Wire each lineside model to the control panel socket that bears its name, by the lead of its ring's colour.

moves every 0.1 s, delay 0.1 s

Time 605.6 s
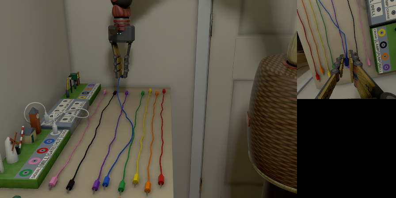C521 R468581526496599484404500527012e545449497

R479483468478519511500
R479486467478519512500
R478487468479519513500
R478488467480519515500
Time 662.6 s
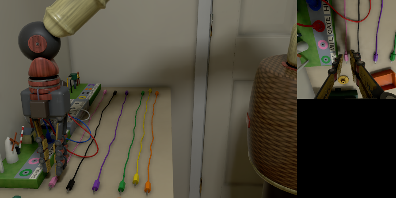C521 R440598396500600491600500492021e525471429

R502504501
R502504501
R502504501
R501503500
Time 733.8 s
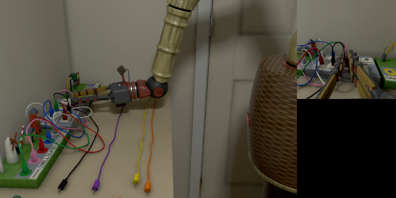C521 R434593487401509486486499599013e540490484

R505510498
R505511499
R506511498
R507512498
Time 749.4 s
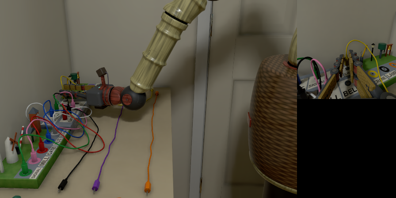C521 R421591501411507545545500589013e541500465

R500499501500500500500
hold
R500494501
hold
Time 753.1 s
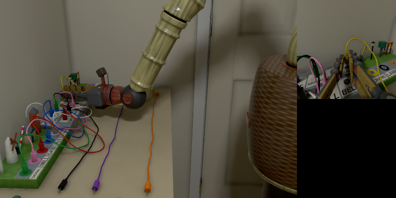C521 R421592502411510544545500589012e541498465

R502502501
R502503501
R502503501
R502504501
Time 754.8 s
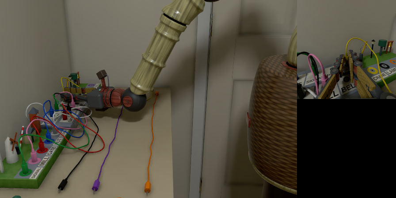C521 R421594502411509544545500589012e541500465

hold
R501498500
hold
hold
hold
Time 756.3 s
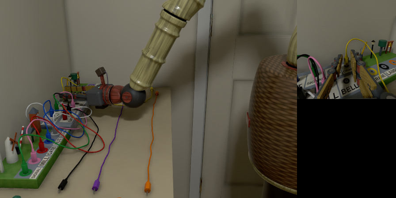C521 R421593502411512544545500589024e541498465

hold
hold
hold
hold
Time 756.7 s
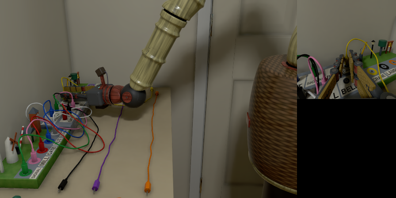C521 R421593502411512544545500589013e541498465

hold
hold
hold
hold
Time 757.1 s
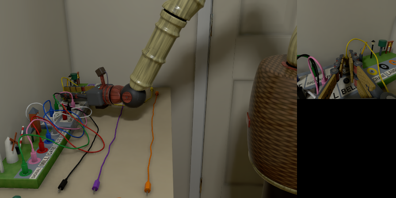C521 R421593502411512544545500589012e541498465

hold
R501499501
R501501501
R502503501
R503505501
R503507500
R504508500
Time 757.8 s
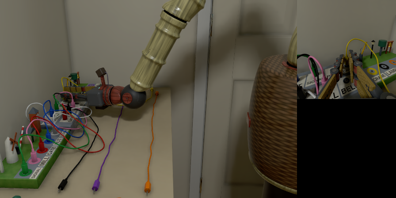C521 R421593502411511544545500589012e541499465

R505509500
R505511500
R506513500
R506512500
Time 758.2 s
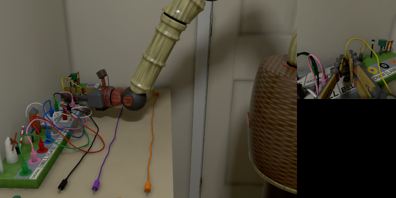C521 R422595502411510544545500589012e540500465

R507513500
R508515500
R508516500
R508517501
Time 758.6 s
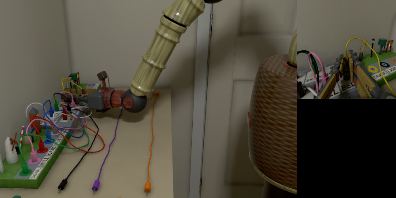C521 R422595502411508544545501589012e540502465

hold
R500499501500500500500
hold
hold
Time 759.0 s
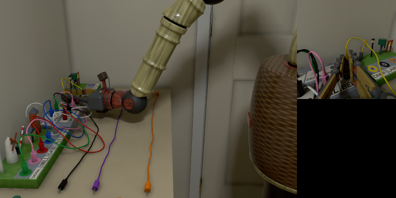C521 R422595502411507545545500589011e540502465

R501499501
hold
hold
R502498500
hold
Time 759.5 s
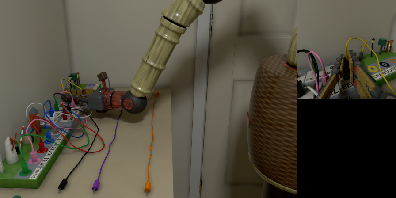C521 R422595502411508545545500589011e540502465

hold
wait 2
R501498501500500500510
hold
hold
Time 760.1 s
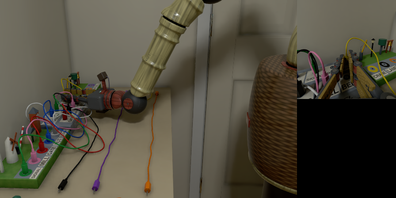C521 R422595502411508545545500589011e540502465

hold
hold
hold
R508495497
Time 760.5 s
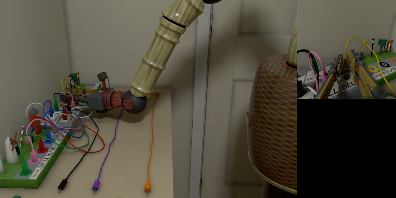C521 R422595502411508545545500589021e540502465

R520490491
R530478487499503499500
R536462488498510497500
R534455494496518495500
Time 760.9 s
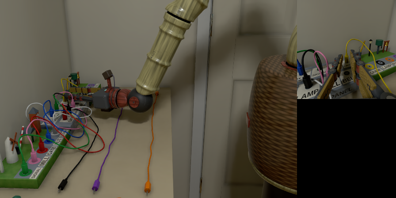C521 R428592499411509546546500589022e544496463

R532464504494527493500
R527479512492533491500
R521488514491536491500
R517492514489537492500
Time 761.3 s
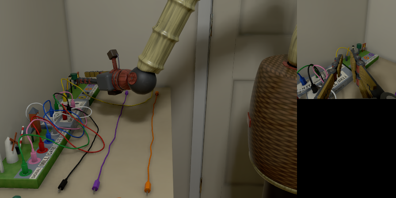C521 R442578499432520570572501569021e548478454

R516493513488537493500
R515493513487536495500
R515494514487536497500
R515495516487536499500
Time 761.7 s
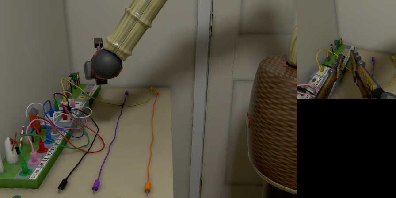C521 R448576504475538589596500527021e538474450

R515496516486536500500
R514496517486536502500
R515496518487536503500
R516497519487536505500
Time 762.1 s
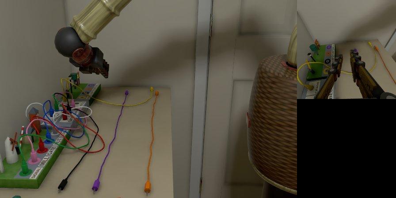C521 R453575510519555581597500477021e528477455

R517497519488536507500
R517497519489536508500
R518498519490535509500
R518498519492535510500
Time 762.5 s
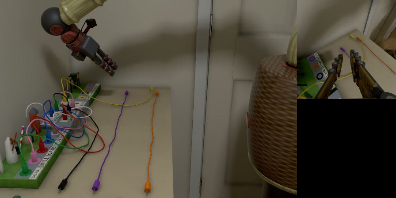C521 R459574517548570554575500433021e521481469

R520497519493536511500
R520498519494536512500
R521499519496535513500
R521499518498535513500
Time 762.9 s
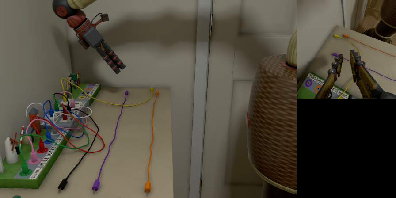C521 R466574524554582519534500406021e524480484

R521498517499535514500
R521499516500535514500
R522500516502535513500
R522500515504534512500
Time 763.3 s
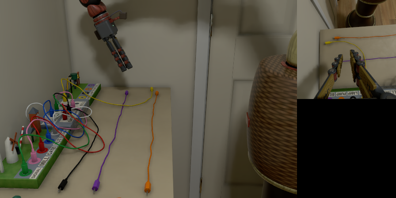C521 R474574531541591494485500401022e535471495

R521500514506534512500
R521500512507534511500
R522501511508535510500
R522502512510535509500
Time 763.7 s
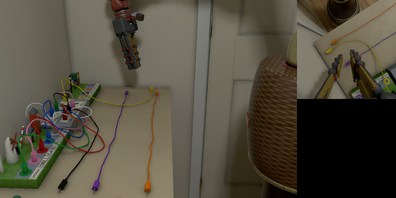C521 R482575538519597486440500420021e549460499

R522504513511534508500
R523507514512534507500
R526513515513534505500
R524524514512531503500
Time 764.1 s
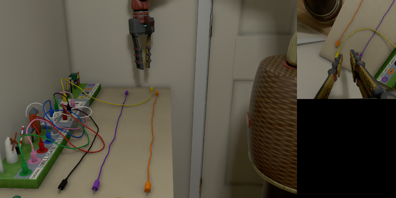C521 R491578544502600495409500458021e562452496

R519538510509524502500
R511544506506515501500
R505539502
R501526499
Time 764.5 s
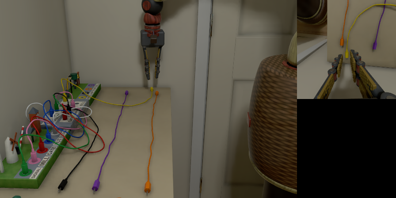C521 R499592549499600507400500493021e565456496

R501511498501500500500
Re501513497
R501497499
Re500510499
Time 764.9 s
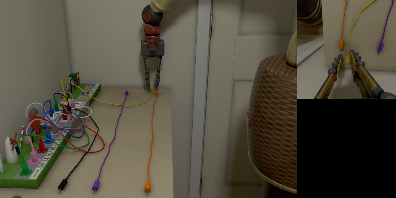C521 R499599549500600508400500495021e563460497

hold
hold
hold
hold
